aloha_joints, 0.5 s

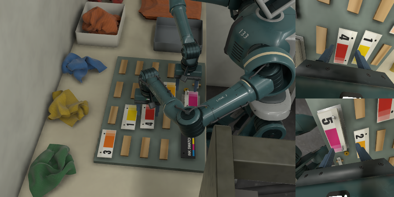R joints 94 12 -112 118 -96 70 19, 298 -2 107, 0 -1 -100, 100 -5 0, 66. L joints 71 31 -88 94 72 -83 -28, 461 113 66, 1 1 -100, 100 -3 1, 66. Torso joints 432. Base. Camera 439 1241 1334, 1 -69 -72, -100 -4 2
[1.234, 0.535, -1.542, 1.637, 1.260, -1.455, -0.485, 0.60, 1.640, 0.209, -1.950, 2.054, -1.680, 1.225, 0.334, 0.60, 0.432, 0.000, 0.000, 0.000]

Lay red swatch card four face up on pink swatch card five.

[1.232, 0.501, -1.558, 1.615, 1.255, -1.441, -0.467, 0.60, 1.610, 0.520, -2.072, 2.030, -1.762, 1.132, 0.013, 0.60, 0.439, 0.000, 0.000, 0.000]
